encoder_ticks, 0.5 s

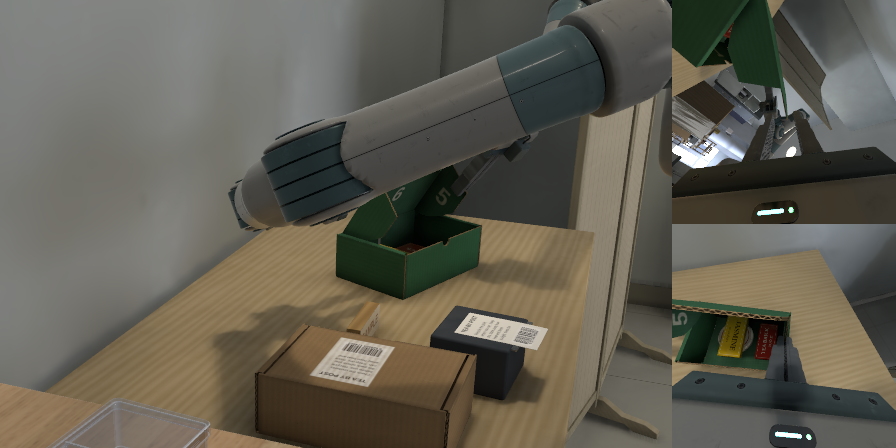R joints 97 25 -126 131 -145 78 124, 566 -113 152, 61 0 -79, -3 -100 -2, 2. L joints 57 52 -83 87 -2 62 30, 568 137 242, -8 -99 9, 83 -1 56, 36. Torso joints 765. Base. Camera -282 1215 573, 63 -72 -31, -75 -66 3
3155,2332,609,3542,403,2935,3459,2,2696,2638,1108,3034,2024,2751,2387,36,765,0,0,2048

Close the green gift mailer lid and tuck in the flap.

3153,2331,608,3543,398,2939,3463,0,2699,2599,1100,3074,2041,2680,2388,36,765,0,0,2048
